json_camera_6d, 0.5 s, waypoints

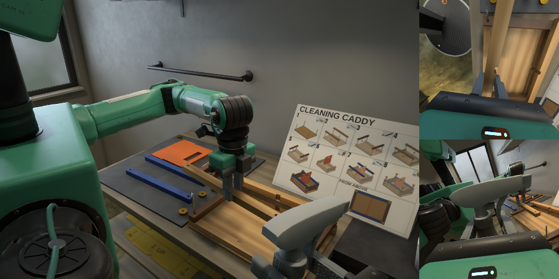R 83 141 344, -58 -30 76, 81 -12 58, 51. L 58 131 714, 5 91 40, 75 -30 59, 23. Base. Camera 585, -5 -91 -41
{"right": {"position": [0.083, 0.141, 0.344], "rotation": [0.084, -0.947, -0.310, 0.809, -0.117, 0.576], "gripper": 0.051}, "left": {"position": [0.058, 0.131, 0.714], "rotation": [-0.657, -0.277, 0.701, 0.752, -0.297, 0.588], "gripper": 0.023}, "base": [0.000, 0.000, 0.000]}

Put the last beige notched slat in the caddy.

{"right": {"position": [0.082, 0.141, 0.344], "rotation": [0.083, -0.948, -0.308, 0.809, -0.116, 0.576], "gripper": 0.046}, "left": {"position": [0.085, 0.162, 0.685], "rotation": [-0.736, -0.245, 0.631, 0.676, -0.333, 0.658], "gripper": 0.000}, "base": [0.000, 0.000, 0.000]}
